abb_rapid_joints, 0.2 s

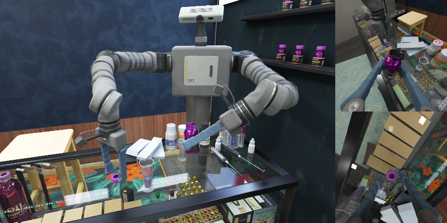R joints 100 32 -118 60 -97 89 -151, 672 -305 931, 0 0 -100, -51 -86 0, 50. L joints 75 15 -60 59 -98 87 -105, 662 -59 1051, -4 -80 -60, -92 26 -29, 41. Camera 1200 -75 1355, -93 -9 -35, -9 100 -2
T_ROB_R: MoveAbsJ [99.7,31.8,-117.8,60.4,-97.3,89.2,-151.4], vmax, fine, tool0;
T_ROB_R: g_MoveTo 50.0;
T_ROB_L: MoveAbsJ [74.9,15.3,-60.0,58.6,-97.5,86.8,-104.6], vmax, fine, tool0;
T_ROB_L: g_MoveTo 41.1;

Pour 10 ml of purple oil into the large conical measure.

T_ROB_R: MoveAbsJ [106.0,33.0,-118.1,63.9,-98.0,93.1,-152.2], vmax, fine, tool0;
T_ROB_L: MoveAbsJ [74.8,15.2,-60.0,58.9,-97.9,86.0,-103.9], vmax, fine, tool0;
T_ROB_L: g_MoveTo 31.9;
